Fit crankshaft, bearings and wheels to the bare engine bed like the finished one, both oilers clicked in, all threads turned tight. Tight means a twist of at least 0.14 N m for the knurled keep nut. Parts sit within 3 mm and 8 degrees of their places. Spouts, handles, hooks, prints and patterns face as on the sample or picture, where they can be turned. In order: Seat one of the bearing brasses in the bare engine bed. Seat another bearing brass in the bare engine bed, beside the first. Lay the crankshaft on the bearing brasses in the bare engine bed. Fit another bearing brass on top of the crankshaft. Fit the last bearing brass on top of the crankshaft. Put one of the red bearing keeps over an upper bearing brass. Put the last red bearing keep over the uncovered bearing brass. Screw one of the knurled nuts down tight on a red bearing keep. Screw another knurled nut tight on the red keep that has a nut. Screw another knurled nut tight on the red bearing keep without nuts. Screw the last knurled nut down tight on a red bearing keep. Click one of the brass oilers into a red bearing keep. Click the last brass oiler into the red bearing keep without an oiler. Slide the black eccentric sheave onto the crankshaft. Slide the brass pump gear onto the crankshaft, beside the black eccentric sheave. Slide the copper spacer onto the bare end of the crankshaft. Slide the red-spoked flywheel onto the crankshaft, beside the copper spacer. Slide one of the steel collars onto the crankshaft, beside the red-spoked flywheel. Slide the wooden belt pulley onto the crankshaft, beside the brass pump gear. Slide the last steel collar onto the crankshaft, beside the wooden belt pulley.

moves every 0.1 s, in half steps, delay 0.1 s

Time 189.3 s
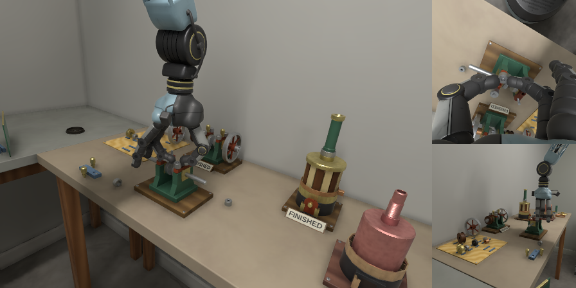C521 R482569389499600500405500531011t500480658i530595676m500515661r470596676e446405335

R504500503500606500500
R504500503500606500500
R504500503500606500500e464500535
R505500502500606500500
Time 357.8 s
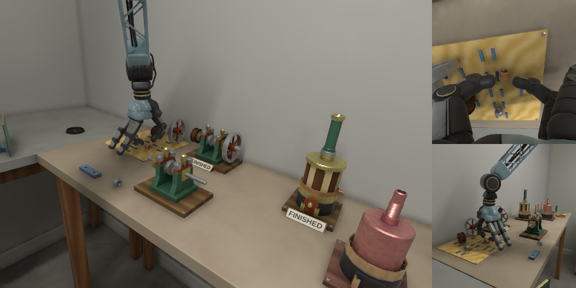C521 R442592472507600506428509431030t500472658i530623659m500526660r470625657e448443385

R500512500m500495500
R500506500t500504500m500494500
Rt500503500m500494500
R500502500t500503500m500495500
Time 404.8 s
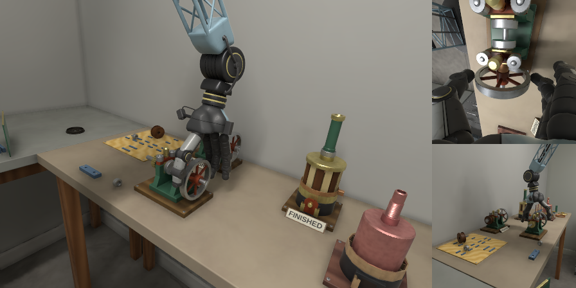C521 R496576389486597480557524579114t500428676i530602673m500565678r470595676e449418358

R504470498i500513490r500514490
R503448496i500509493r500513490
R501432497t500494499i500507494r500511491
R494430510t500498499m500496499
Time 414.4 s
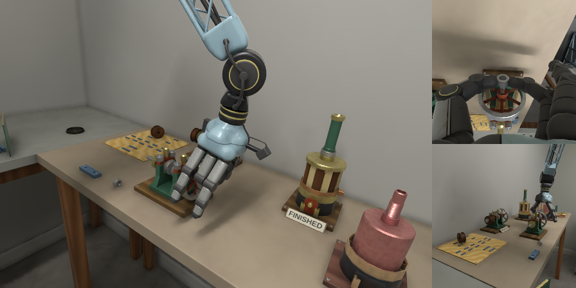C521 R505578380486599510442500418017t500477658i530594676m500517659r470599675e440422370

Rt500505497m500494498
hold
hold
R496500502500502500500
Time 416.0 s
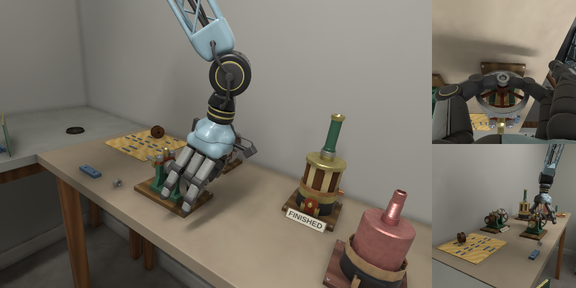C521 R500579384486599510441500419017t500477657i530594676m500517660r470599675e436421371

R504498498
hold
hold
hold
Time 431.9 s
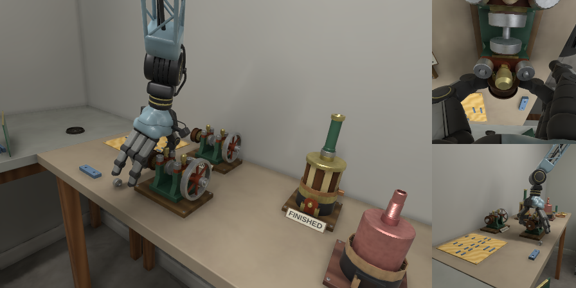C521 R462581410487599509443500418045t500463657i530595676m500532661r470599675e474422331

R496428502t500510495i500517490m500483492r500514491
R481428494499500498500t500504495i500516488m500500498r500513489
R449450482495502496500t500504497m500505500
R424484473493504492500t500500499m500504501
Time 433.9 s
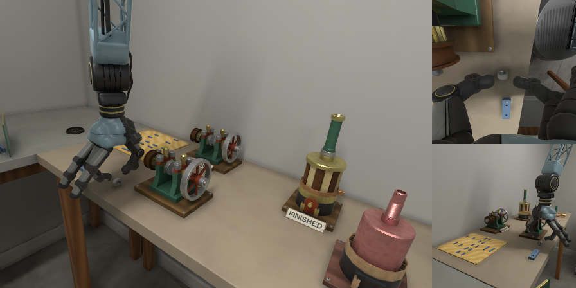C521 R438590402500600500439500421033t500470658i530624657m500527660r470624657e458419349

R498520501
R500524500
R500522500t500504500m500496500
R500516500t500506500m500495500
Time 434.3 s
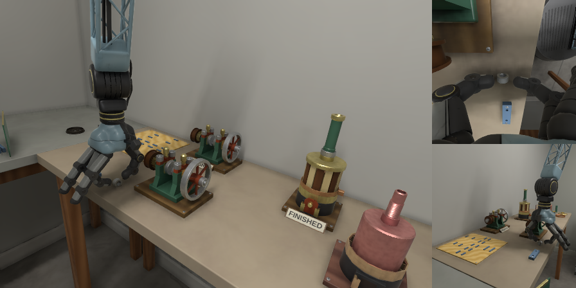C521 R438595402500600500439500421033t500470658i530624657m500527660r470624657e458422354

R500508500m500495500
R500504500m500495500
Rt500503500m500495500
R499502498m500495500
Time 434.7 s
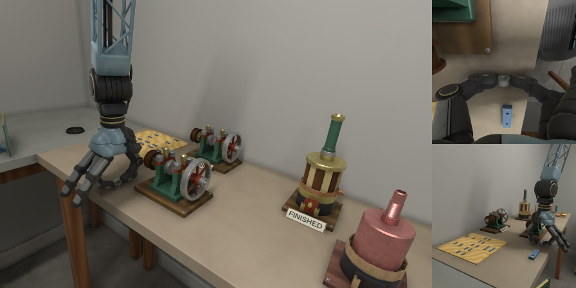C521 R438596403500600500439500421021t500476658i530624657m500521660r470624657e458423356

Rt500499500m500499500
R500500500t500500499i500499501m500497498r500499501
Rt500502498i500496503m500495497r500495504
Rt500504497i500493506m500493496r500493506
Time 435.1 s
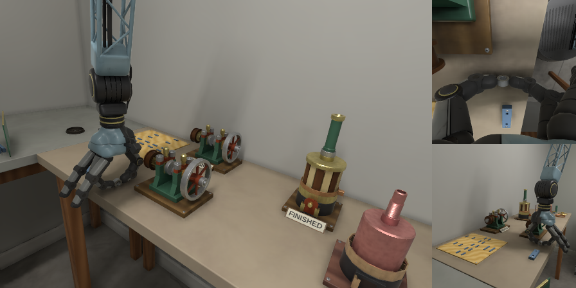C521 R438596402500600500439500421019t500476658i530624657m500519660r470624657e458423356

R500496500t500504498i500492506m500494497r500492506
R500492500t500505498i500492506m500493498r500492506
R500490500i500492506r500492506
R500482500i500492505r500492505
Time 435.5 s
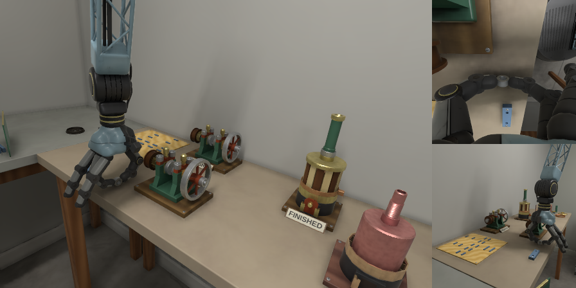C521 R438595402500600500439500421017t500477657i530615664m500517659r470614665e458423355

R500466500t500505498i500492505r500492505
R499446498500504500500i500492505m500493497r500492505
R499430498500516500500i500493504r500492505
R501432502500538500500i500493504r500492504
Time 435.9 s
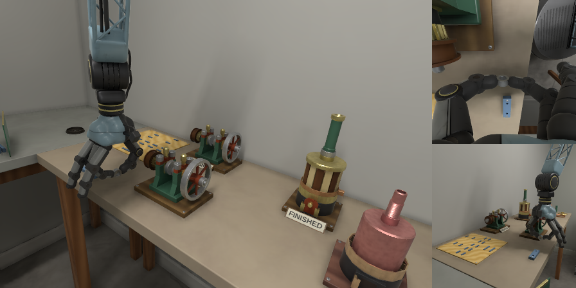C521 R438587402500600500437500422017t500477658i530605670m500517660r470605671e457418349

R504446503498566501500t500505498i500493504r500491504
R506462506498584501500
R507470510500590500500i500494503r500496502
R509476513500592500500
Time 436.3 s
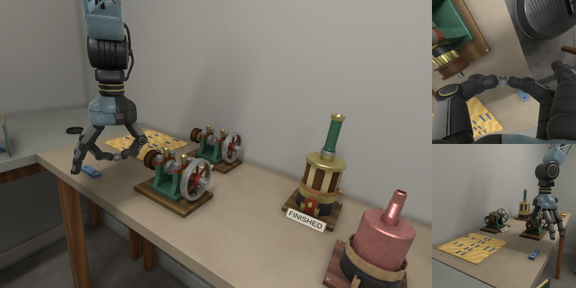C521 R439576403500600500407500463017t500477658i530598675m500517660r470596675e450410342

R513482516500590500500
R516488517500590500500
R517492518500590500500
R517498518500590500500
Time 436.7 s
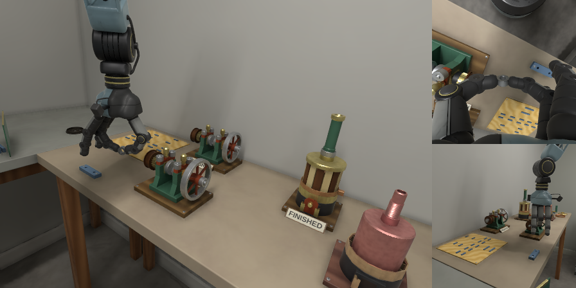C521 R442572407500600500405500531017t500477658i530595676m500517660r470595676e441406343

R519502519500590500500
R519504519500590500500
R517508518502590499500
R517510518501590497500
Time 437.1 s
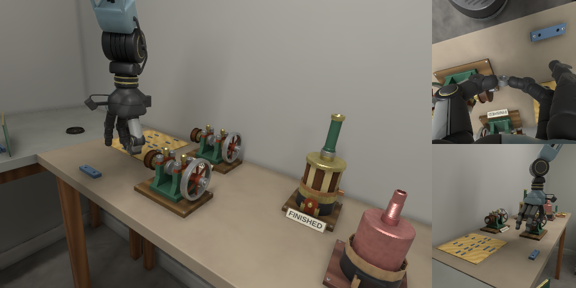C521 R445572410500600499439500579017t500477658i530595676m500517660r470594676e436406348

R517512516499590498500
R520512516500590500500
R523516517502590499500
R522518515502586499500
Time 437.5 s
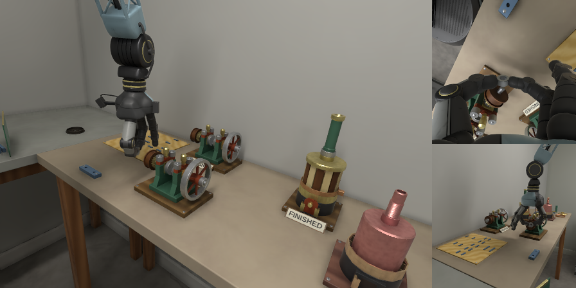C521 R450575415500600499512501599017t500477658i530595676m500517660r470594676e431408355

R522520511502578499500
R518516504499556498500
R509508500499524498500
hold
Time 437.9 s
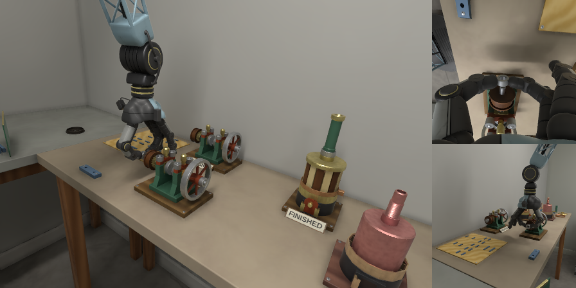C521 R454579416500600499556500583017t500477658i530595676m500517660r470594676e428411362

R500498500502500499500
hold
hold
R502500499
R505500497499500498500
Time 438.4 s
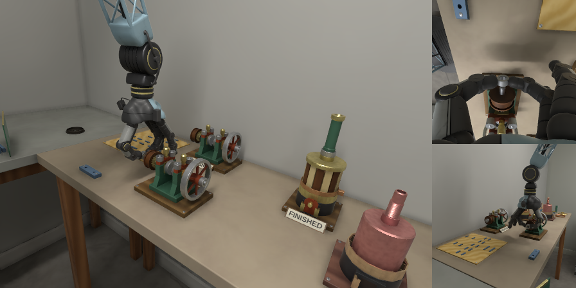C521 R454579417501600500558500581017t500477658i530595676m500517660r470594676e427411362

R507500496
R507498496
R511498494
R510500493498500501500
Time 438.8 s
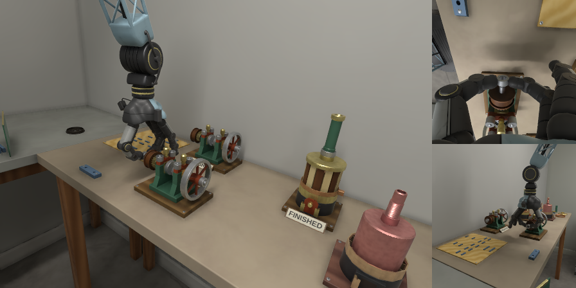C521 R455579416502600499558500581017t500477658i530595676m500517660r470594676e427411362

R510500493
R508500493
R508500493
R510500493
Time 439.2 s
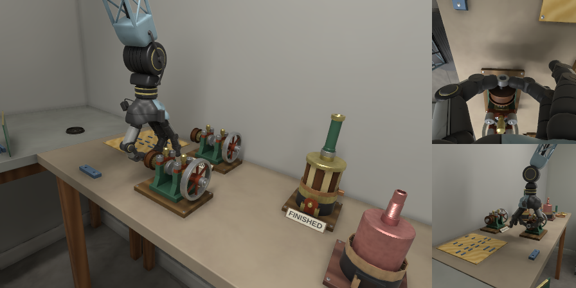C521 R457579415501600499558500581017t500477658i530595676m500517660r470594676e429411361

R508500493
hold
hold
Rt500504498m500495498
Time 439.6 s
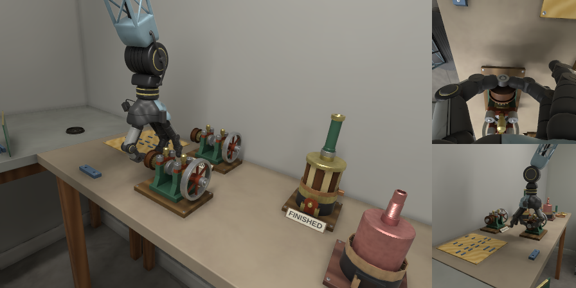C521 R458579414501600499558500581017t500477658i530595676m500517660r470594676e429411361

Rt500501499m500498499
Rt500499500m500501500
hold
Rt500499500m500501500
Rt500499500
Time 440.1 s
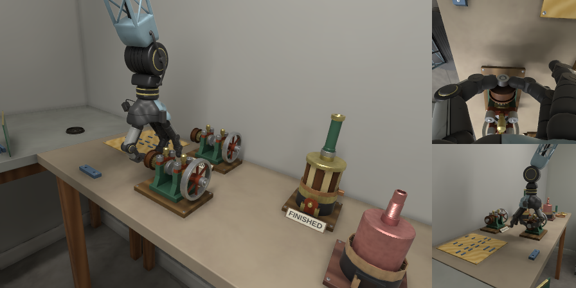C521 R458579414501600498558500581019t500476658i530595676m500519660r470594676e429411361

R502500499t500497500m500503500
Rt500496500
Rt500496500
hold
Rt500497500
R493502504
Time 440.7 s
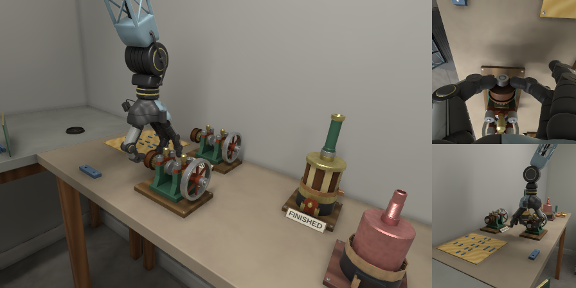C521 R459579414501600499558500581025t500473657i530595676m500521660r470594676e429411361

R487504509t500502501i500530481m500499500r500530481
R482506512t500506501m500496500
R482506512
R489502508t500506500
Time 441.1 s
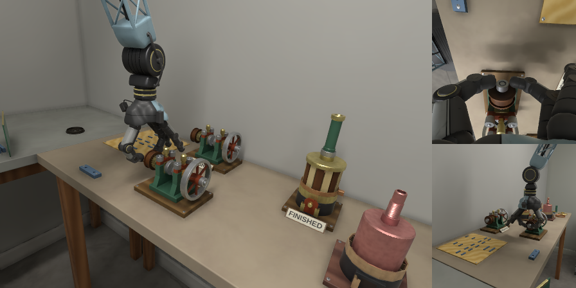C521 R456580415501600498558500581023t500474658i530617664m500520660r470617664e428412363

Rt500504500
R505500497t500500499m500498499
R511500492t500501498i500496503m500494498r500496504
R513500491t500502500i500501499m500500501r500501499
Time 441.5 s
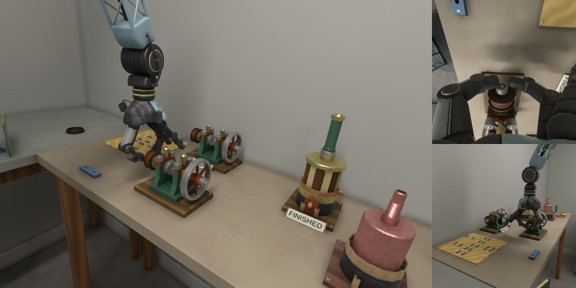C521 R455580416501600498558500581015t500479658i530624657m500517660r470624657e428412363

R510500493t500501500i500500499m500499500r500499500
R507500496t500503499i500495504m500497498r500497502
Rt500502499i500492506m500497498r500492506
Rt500501499m500498499
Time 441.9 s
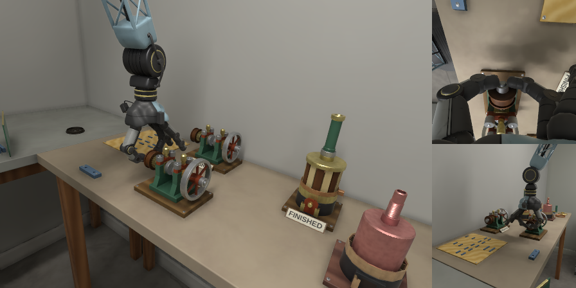C521 R457580415501600498558500581012t500479658i530620660m500515659r470621660e429412363

Ri500494505m500499500r500493505
R502498499t500499500m500501500r500495504
R496490502r500498502
R491478505i500500499r500501500
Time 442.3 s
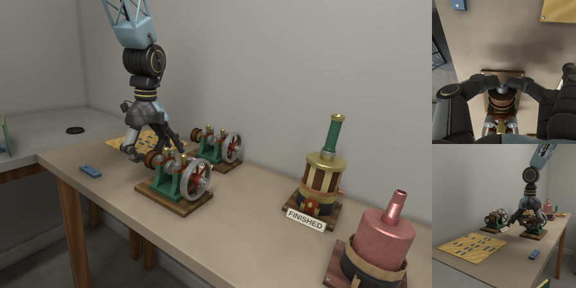C521 R457580415501600498558500581013t500479658i530614666m500516659r470613666e429412363

R490458507t500501500i500501499r500501499
R492440507t500499500i500506496m500503501r500505496
R494426506t500495500i500508494m500506501r500507494
R495420503t500492500i500507494m500510501r500508494
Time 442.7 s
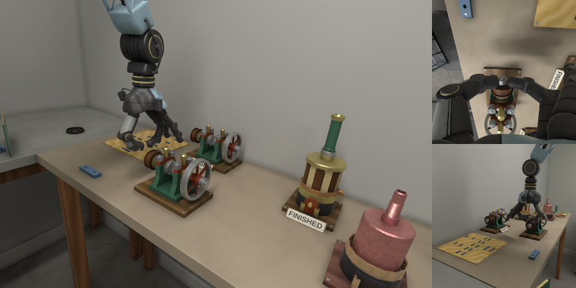C521 R455570416501600499558500581015t500479657i530618663m500517659r470616664e425408358

R495420503t500489500i500505495m500511500r500506495
R493426504t500488501i500504497m500512500r500504497
R495436503t500492501i500503498r500502498
R496448505
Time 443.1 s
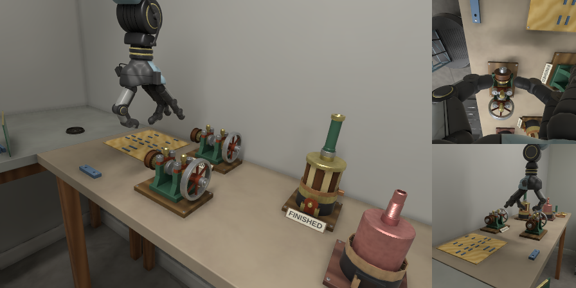C521 R454553417501600499558500581039t500467658i530624657m500530660r470624657e419401347

R497460504t500499500
R498472501
R498484501
hold
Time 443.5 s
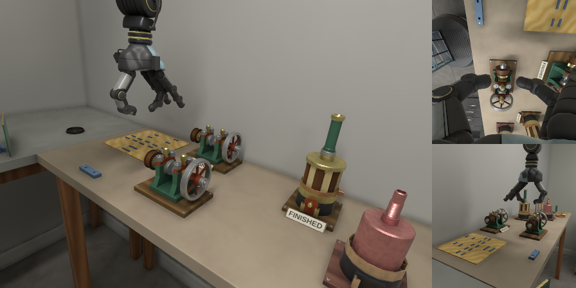C521 R453546417501600499558500581045t500465658i530625657m500533660r470624657e416398342

hold
hold
hold
hold
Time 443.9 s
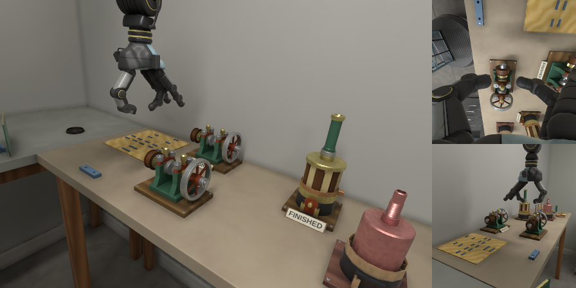C521 R453545418501600499558500581045t500465658i530625657m500533660r470624657e416398342

hold
hold
hold
hold
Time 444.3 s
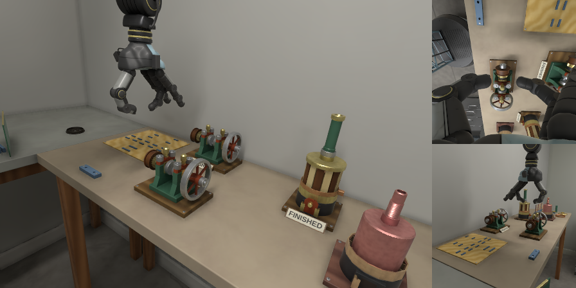C521 R453545418501600499558500581045t500465658i530625657m500533660r470624657e416398342

hold
hold
hold
hold
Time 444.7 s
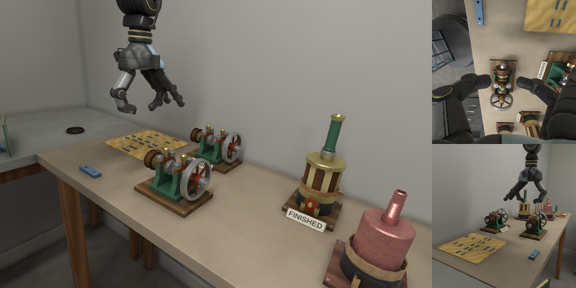C521 R453545418501600499558500581045t500465658i530625657m500533660r470624657e416398342

done
